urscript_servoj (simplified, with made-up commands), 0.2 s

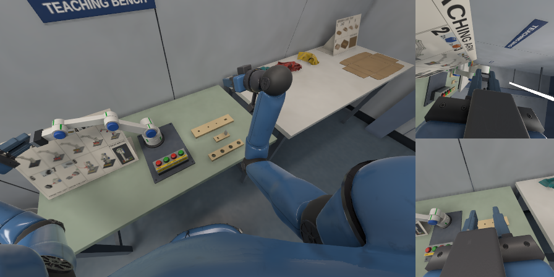R joints 7 37 134 21 -110 -8, 602 -201 1189, 85 24 -47, 30 -95 6, 36. L joints 60 41 69 94 -99 21, 540 571 1080, 76 -65 1, 0 0 100, 17. Torso joints 589. Base. Camera 103 -13 1507, 59 -11 -80, -19 -98 0
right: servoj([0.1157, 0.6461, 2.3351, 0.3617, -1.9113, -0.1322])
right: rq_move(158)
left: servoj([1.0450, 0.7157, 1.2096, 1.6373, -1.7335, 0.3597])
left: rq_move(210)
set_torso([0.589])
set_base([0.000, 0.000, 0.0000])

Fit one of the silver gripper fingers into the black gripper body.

right: servoj([0.1192, 0.6452, 2.3337, 0.3653, -1.9094, -0.1324])
left: servoj([1.0392, 0.7123, 1.2180, 1.6371, -1.7327, 0.3635])
left: rq_move(255)
set_base([0.000, 0.000, -0.0001])
